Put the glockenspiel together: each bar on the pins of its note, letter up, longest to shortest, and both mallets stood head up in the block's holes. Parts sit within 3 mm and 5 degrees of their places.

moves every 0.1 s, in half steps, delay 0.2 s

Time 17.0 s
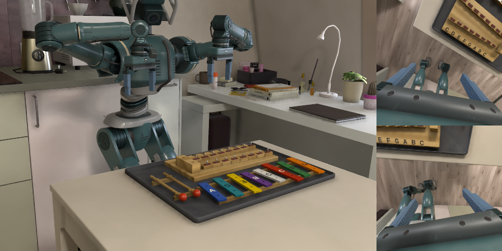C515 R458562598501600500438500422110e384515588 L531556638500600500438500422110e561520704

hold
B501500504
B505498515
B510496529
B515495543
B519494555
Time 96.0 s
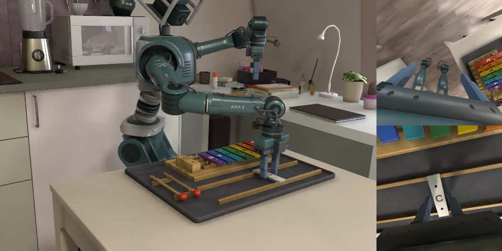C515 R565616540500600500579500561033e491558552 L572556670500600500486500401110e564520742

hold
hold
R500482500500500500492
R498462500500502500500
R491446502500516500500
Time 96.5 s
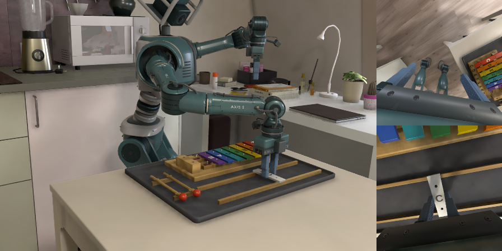C515 R565616540500600500579500561026e491558552 L572556670500600500486500401110e564520742

R482444506500534500500
R473456510500552500500
R468472512500564500500
R464488513500568502500
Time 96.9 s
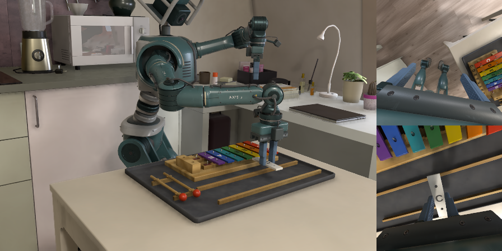C515 R563605541501600500589499546026e488555551 L572556670500600500486500401110e564520742

R462494513501570502500
R462498513502570500500
R463498515500570500500
R461500515500572500500
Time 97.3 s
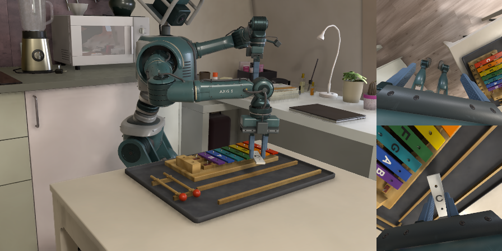C515 R556602543500600500600500504026e481552549 L572556670500600500486500401110e564520742

R461500515500572500500
R461500515502572500500
R462500513502568500500
R462500513500570502500
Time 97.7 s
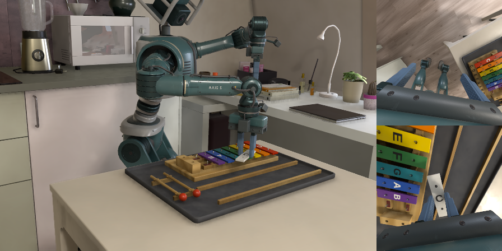C515 R547602547500600499585499448026e472546548 L572556670500600500486500401110e564520742

R461500515500570502500
R461500515500570500500
R462500513500570498500
R464500513502570500500
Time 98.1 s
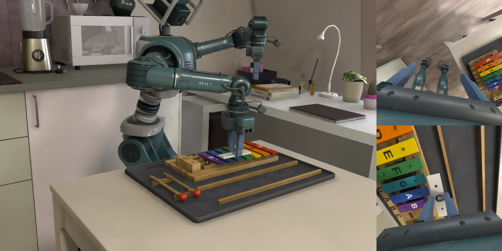C515 R538602550500600500548500412026e465539548 L572556670500600500486500401110e564520742

R463500515502572500500e469472509
R461500515500572500500e468472511
R462498513500570500500
R462498513500570500500
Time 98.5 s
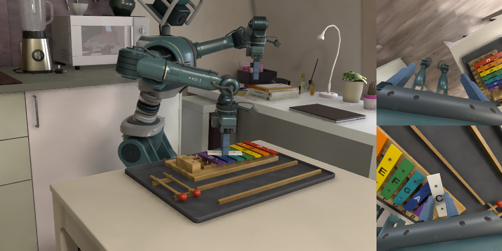C515 R530602553500600500497500400026e458531550 L572556670500600500486500401110e564520742

R462500513500570500500
R461502515500570500500
R461504515500568500500
R461510515502558500500
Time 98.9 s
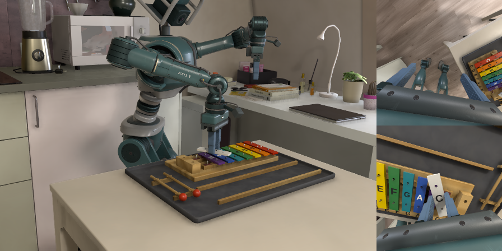C515 R522602556501600500448500415026e451524553 L572556670500600500486500401110e564520742

R464516513502546500500
R477522509500528500500
R491522502500510500500
R498514501
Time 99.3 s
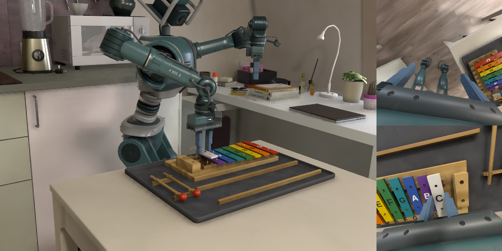C515 R514605559501600500419501442026e446518556 L572556670500600500486500401110e564520742

R500504500
hold
hold
hold
hold
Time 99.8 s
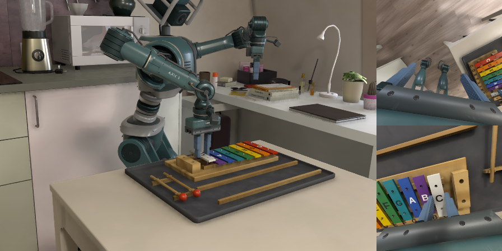C515 R514607559501600500418501443026e446518556 L572556670500600500486500401110e564520742

R500500500
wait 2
R500502500498502501500
R500504500496502501500
R500506500
R498508500
R498512500
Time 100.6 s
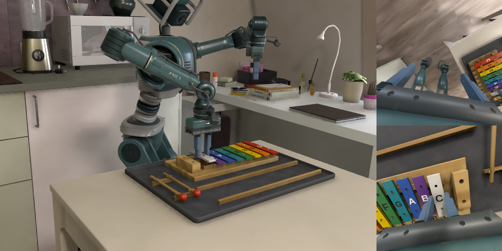C515 R514608559500600498417499444026e447518556 L572556670500600500486500401110e564520742

R500512500
R502510500
hold
R500502500
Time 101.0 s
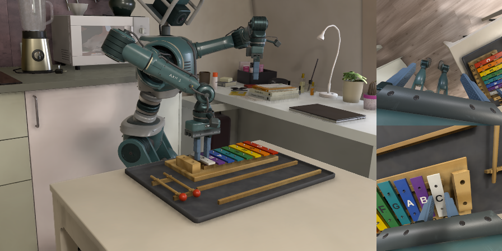C515 R513610559500600498417499444026e447519555 L572556670500600500486500401110e564520742

hold
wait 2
R500500500500500500510
R500500500500500500507
hold
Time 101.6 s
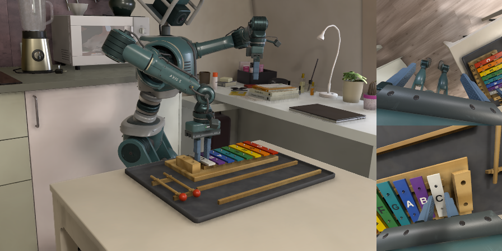C515 R513611559500600498417499444026e448519555 L572556670500600500486500401110e564520742

hold
hold
hold
R504484501
R500466498502500500489
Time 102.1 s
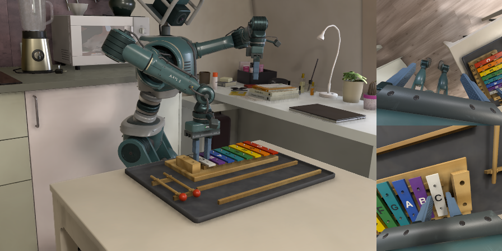C515 R513611559500600498417499444033e448519555 L572556670500600500486500401110e564520742

R492456482509500504500e481494510
R478458457517500513500
R465476435529500518500
R456494421533500523500
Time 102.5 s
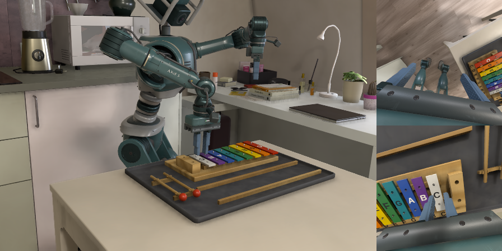C515 R512604556497600503417499444022e445518556 L572556670500600500486500401110e564520742

R454506414537500524500
R456508414535500523500
R458508421531500522500
R463510433528498521500
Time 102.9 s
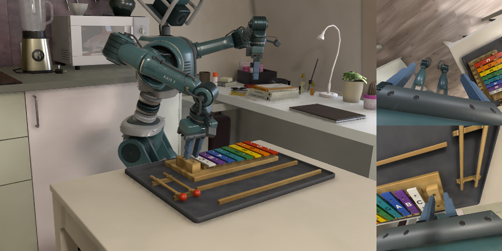C515 R502602539482594528417501444022e448521554 L572556670500600500486500401110e564520742

R470520447521498516500
R480530464512500509500
R488532481505500505500
R496526493
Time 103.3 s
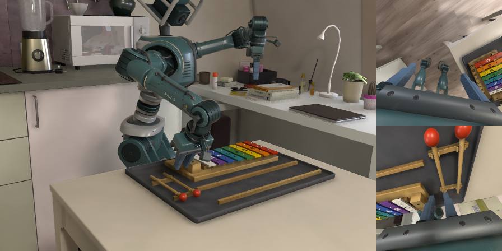C515 R495606526471584545417501444022e458533549 L572556670500600500486500401110e564520742

R498516500
hold
R500500500500500502500
hold
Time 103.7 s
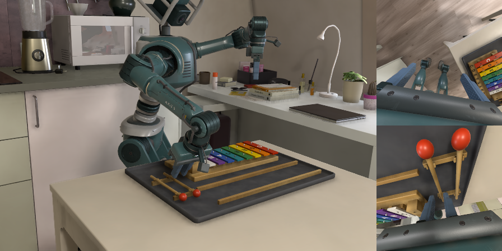C515 R494610525469583546418501443022e461537549 L572556670500600500486500401110e564520742

hold
hold
hold
R498510501
R494520500499500498500
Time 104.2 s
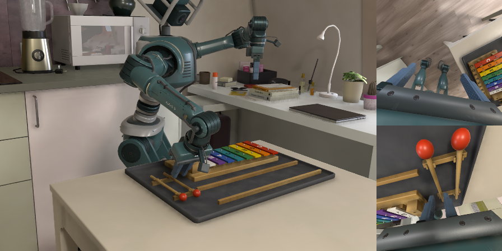C515 R494610525468583546418500443022e462537548 L572556670500600500486500401110e564520742

R494526500
R496524501
R500522502
R500518500
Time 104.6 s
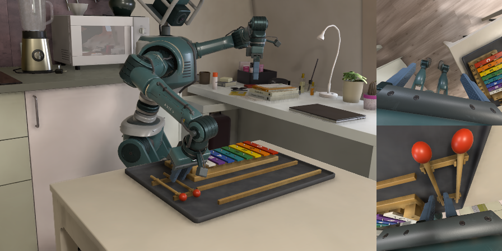C515 R493614525469584545418500443022e462537548 L572556670500600500486500401110e564520742

R500510500
R500504500498498500500
R500500500
R498498500500500500478
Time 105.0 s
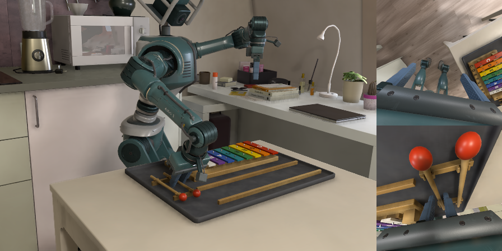C515 R493617525469584545418500443022e463539548 L572556670500600500486500401110e564520742

hold
hold
hold
hold
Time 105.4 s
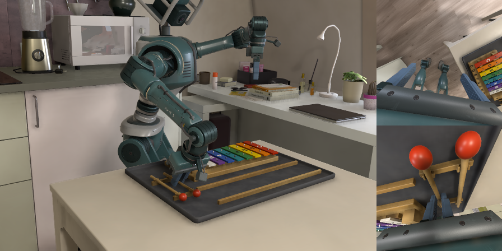C515 R493617525469584545418500443008e462538548 L572556670500600500486500401110e564520742

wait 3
R502482500498498500500
R503462503497494497500
R510452509488478489500
R518452517480462482500
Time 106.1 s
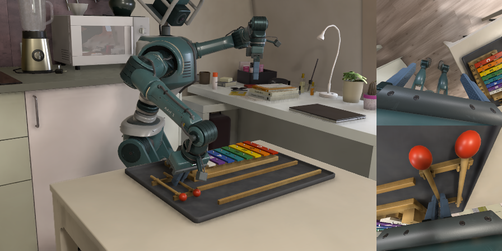C515 R493616525469584544418500443007e462537548 L572556670500600500486500401110e564520742

R519452521477456478500
R518456525478454474500
R515460529481454470500e441450530
R512462532485454469500
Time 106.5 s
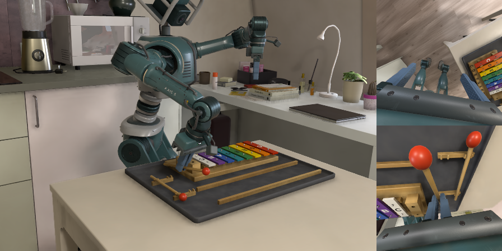C515 R496606528471592526434500425007e454526551 L572556670500600500486500401110e564520742

R511462536488454468500
R511466540489454468500
R511470540492456467500
R506474541494454466500
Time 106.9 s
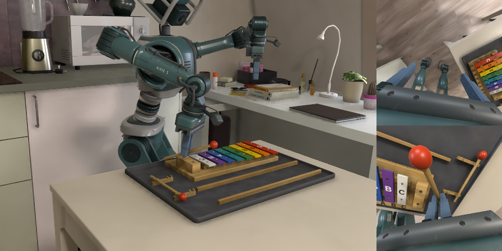C515 R499597535487599505464500407007e441516559 L572556670500600500486500401110e564520742

R504478540498454467500
R503482538500454467500
R499484535505454466500
R496484532507454465500
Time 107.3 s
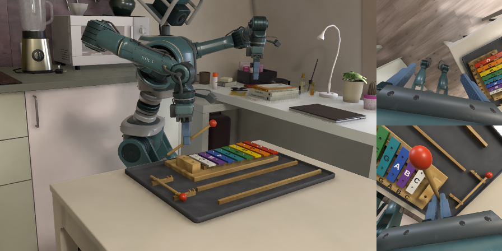C515 R501591543511599500497500400007e428513568 L572556670500600500486500401110e564520742

R495484530509454465500
R493486527510454468500
R491488520514454470500
R492490516518454471500
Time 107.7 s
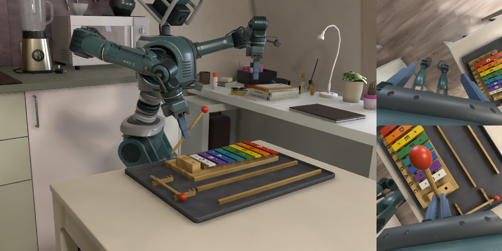C515 R500588550535593511531500405007e415520577 L572556670500600500486500401110e564520742

R492490515520452472500
R491492512521452472500
R492494506523454475500
R495494505526454478500
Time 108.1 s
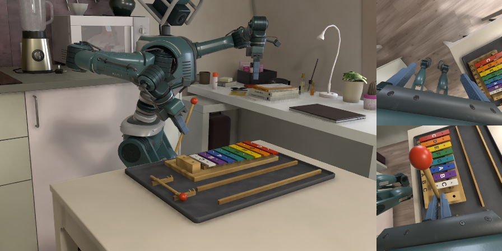C515 R498585555547581536561500421007e412532578 L572556670500600500486500401110e564520742

R499496504528454480500
R505500503525458484500
R509508506517474490500
R508514510507490498500
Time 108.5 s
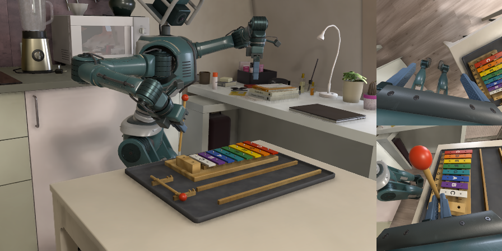C515 R497584556542563565584500446007e419540570 L572556670500600500486500401110e564520742

R504510507
hold
R500502500500500500500
hold
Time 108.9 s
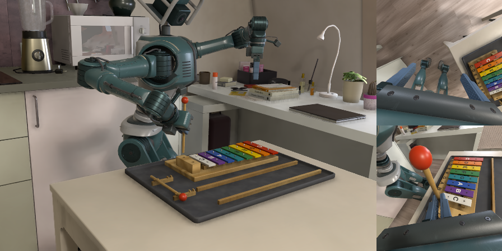C515 R499586557536556575590500457007e424542565 L572556670500600500486500401110e564520742

R500500500
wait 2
R500502500499500498500
R500506502
R497510503497500495500
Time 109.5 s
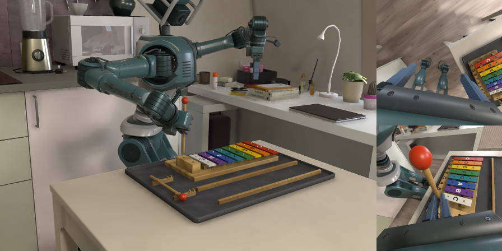C515 R499586557536556575590500457007e424542565 L572556670500600500486500401110e564520742

R497510503497500495500
R498510501
R500510500
R500512500
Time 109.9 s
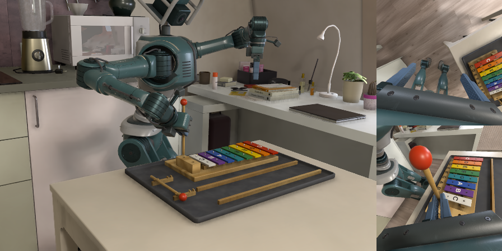C515 R498588558537556574590496457007e422543566 L572556670500600500486500401110e564520742

R500512500
R500510500
R502510500
R500510500
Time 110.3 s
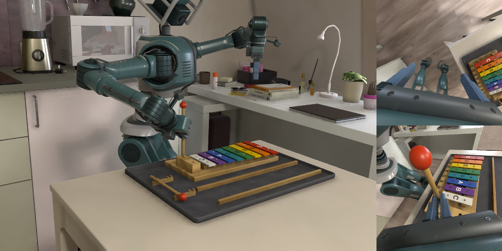C515 R498590558538556574590496457007e423543566 L572556670500600500486500401110e564520742

R500510500
R500510500
R500510500
R498512500
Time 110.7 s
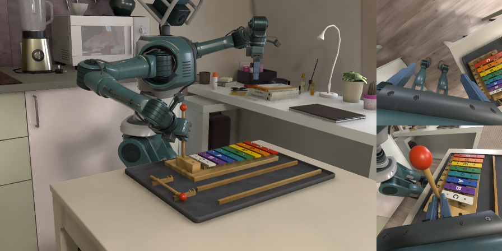C515 R498593558538556574590496457007e423543566 L572556670500600500486500401110e564520742

R498512500
R498510500
R500510500
R500512500500500500500
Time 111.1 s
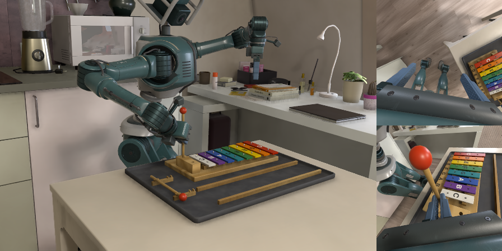C515 R498595558538556574590496457007e423544566 L572556670500600500486500401110e564520742

R500510500
hold
hold
hold
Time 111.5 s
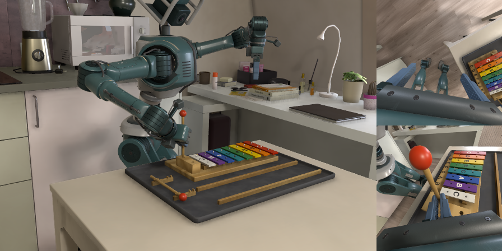C515 R498597558538556574590496457007e424544565 L572556670500600500486500401110e564520742

R500502500500500500509
R500504500
hold
R500502498500500500513
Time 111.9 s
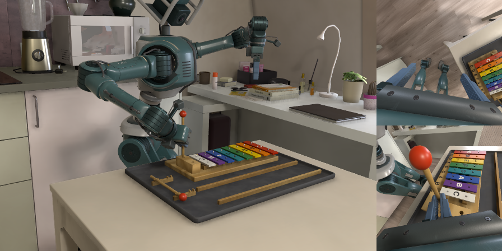C515 R498598558538556574590496457007e424544565 L572556670500600500486500401110e564520742

hold
R500500500
hold
hold
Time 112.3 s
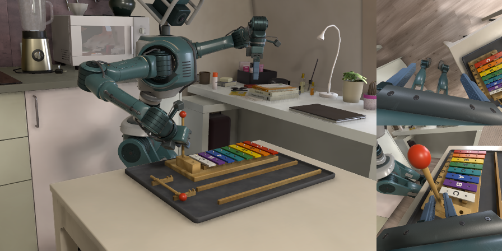C515 R498598558538556574590496457020e424544565 L572556670500600500486500401110e564520742

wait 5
R500498500
R500496500498500500480
hold
hold
hold
hold
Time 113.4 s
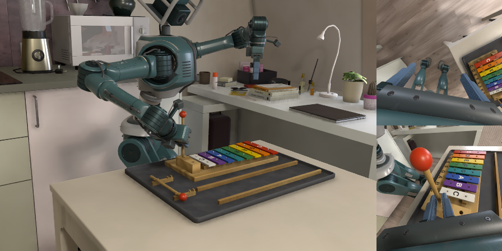C515 R498597558538556573590495457009e424544565 L572556670500600500486500401110e564520742

R500498500502500500500
R500496500
hold
hold
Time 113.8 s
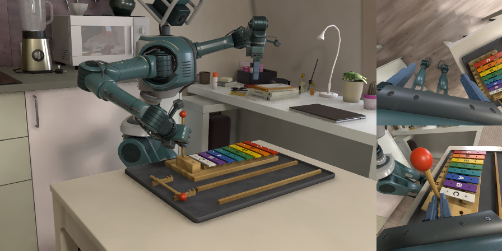C515 R498597558538556574590496457007e424544565 L572556670500600500486500401110e564520742

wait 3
R500504500500500500509
R498506500
hold
R500504500500500500514
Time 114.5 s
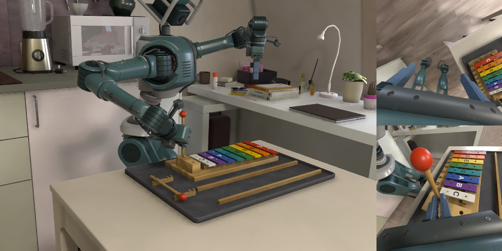C515 R498597558538556574590496457007e424544565 L572556670500600500486500401110e564520742

hold
R500500500
hold
hold
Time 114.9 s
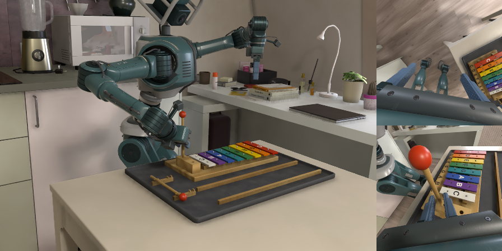C515 R498598558538556574590496457021e424544565 L572556670500600500486500401110e564520742

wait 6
R502498499500500498479
hold
hold
hold
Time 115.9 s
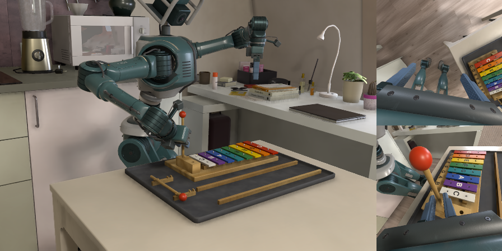C515 R498598558538556574590495457014e424544565 L572556670500600500486500401110e564520742

hold
R500498500500500502500
R500496500
R500496502
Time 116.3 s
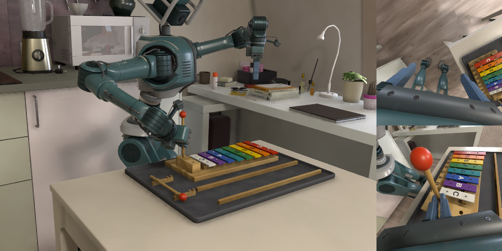C515 R498597558538555574590495457007e424544565 L572556670500600500486500401110e564520742

hold
R498500501
R498502500
hold
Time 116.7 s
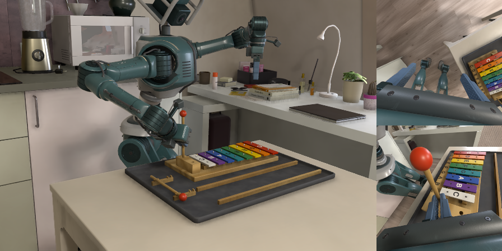C515 R498597558538556574590496457007e424544565 L572556670500600500486500401110e564520742

hold
hold
R500502500500500500509
R500504500
R500504500500500502500
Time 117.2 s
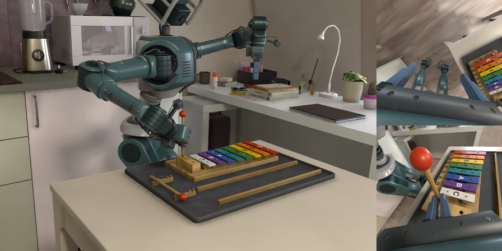C515 R498597558538556574590496457007e424544565 L572556670500600500486500401110e564520742

R500502500500500502514
hold
hold
hold
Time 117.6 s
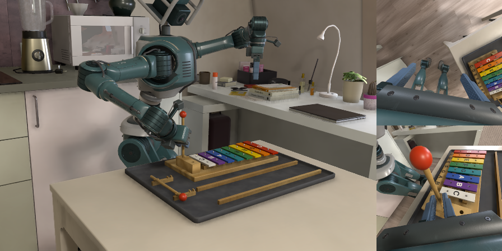C515 R498598558537556574590496457021e424544565 L572556670500600500486500401110e564520742

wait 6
R500500500500500498500
R502498500500500498479
hold
hold
